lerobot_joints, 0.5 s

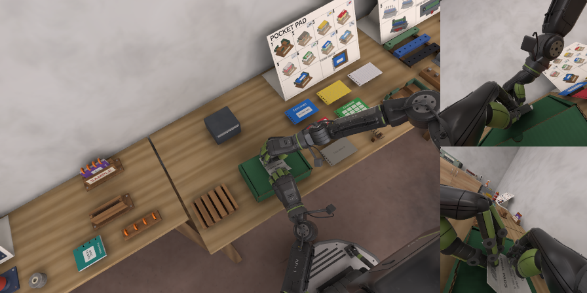R joints 90 19 -121 79 42 10 57, 550 80 84, 13 47 -88, 41 78 47, 0, tips 13 43 121, 23 51 125, 3 49 124, -12 51 122, -27 53 109. L joints 3 22 -40 119 -52 -39 73, 483 60 99, 79 -22 -57, -58 2 -81, 0, tips 15 -40 124, 21 -51 126, 4 -52 126, -12 -48 121, -28 -49 109. Torso joints 420. Base. Camera 187 324 1070, 46 -12 -88, -49 -86 -15
{"right_j1.pos": 90.4, "right_j2.pos": 18.6, "right_j3.pos": -121.1, "right_j4.pos": 79.2, "right_j5.pos": 41.7, "right_j6.pos": 9.8, "right_j7.pos": 57.0, "right_grip.pos": 0, "right_thumb_x.pos": 13.5, "right_thumb_y.pos": 43.0, "right_thumb_z.pos": 121.1, "right_index_x.pos": 23.1, "right_index_y.pos": 50.5, "right_index_z.pos": 125.4, "right_middle_x.pos": 3.2, "right_middle_y.pos": 49.2, "right_middle_z.pos": 124.4, "right_ring_x.pos": -12.3, "right_ring_y.pos": 50.7, "right_ring_z.pos": 121.6, "right_little_x.pos": -27.2, "right_little_y.pos": 53.1, "right_little_z.pos": 109.5, "left_j1.pos": 3.3, "left_j2.pos": 22.2, "left_j3.pos": -40.4, "left_j4.pos": 119.4, "left_j5.pos": -52.3, "left_j6.pos": -38.6, "left_j7.pos": 72.6, "left_grip.pos": 0, "left_thumb_x.pos": 15.3, "left_thumb_y.pos": -40.0, "left_thumb_z.pos": 124.2, "left_index_x.pos": 20.7, "left_index_y.pos": -50.8, "left_index_z.pos": 125.7, "left_middle_x.pos": 4.2, "left_middle_y.pos": -51.7, "left_middle_z.pos": 125.7, "left_ring_x.pos": -12.5, "left_ring_y.pos": -47.8, "left_ring_z.pos": 120.8, "left_little_x.pos": -27.6, "left_little_y.pos": -48.9, "left_little_z.pos": 109.4, "t1.pos": 419.8, "forward.pos": 0.0, "left.pos": 0.0, "turn_left.pos": 0.0}

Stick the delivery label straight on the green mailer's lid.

{"right_j1.pos": 89.9, "right_j2.pos": 18.3, "right_j3.pos": -121.6, "right_j4.pos": 78.5, "right_j5.pos": 41.7, "right_j6.pos": 10.1, "right_j7.pos": 57.2, "right_grip.pos": 1, "right_thumb_x.pos": 13.2, "right_thumb_y.pos": 42.8, "right_thumb_z.pos": 122.2, "right_index_x.pos": 22.9, "right_index_y.pos": 50.3, "right_index_z.pos": 125.3, "right_middle_x.pos": 2.9, "right_middle_y.pos": 50.4, "right_middle_z.pos": 125.8, "right_ring_x.pos": -12.3, "right_ring_y.pos": 50.7, "right_ring_z.pos": 121.6, "right_little_x.pos": -27.1, "right_little_y.pos": 53.2, "right_little_z.pos": 109.5, "left_j1.pos": 4.4, "left_j2.pos": 22.5, "left_j3.pos": -40.5, "left_j4.pos": 120.2, "left_j5.pos": -50.1, "left_j6.pos": -39.6, "left_j7.pos": 71.1, "left_grip.pos": 0, "left_thumb_x.pos": 15.6, "left_thumb_y.pos": -36.6, "left_thumb_z.pos": 124.2, "left_index_x.pos": 21.3, "left_index_y.pos": -53.8, "left_index_z.pos": 125.7, "left_middle_x.pos": 4.2, "left_middle_y.pos": -54.5, "left_middle_z.pos": 125.7, "left_ring_x.pos": -12.5, "left_ring_y.pos": -50.8, "left_ring_z.pos": 120.8, "left_little_x.pos": -27.6, "left_little_y.pos": -52.0, "left_little_z.pos": 109.4, "t1.pos": 419.5, "forward.pos": 0.0, "left.pos": 0.1, "turn_left.pos": 0.0}
